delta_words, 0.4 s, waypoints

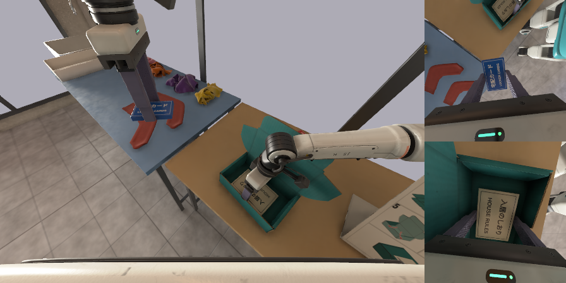R 160 525 205, 0 100 1, -77 0 -64, 105. L -149 214 290, 0 100 0, 9 0 -100, 59. Base. Head 0 50. Camera 542, 0 77 64, 100 0 0

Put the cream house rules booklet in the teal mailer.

R right 1 down 1 near 2 tipaway 0 open 15 L right 1 tipaway 0 close 6 B500500500 E501500
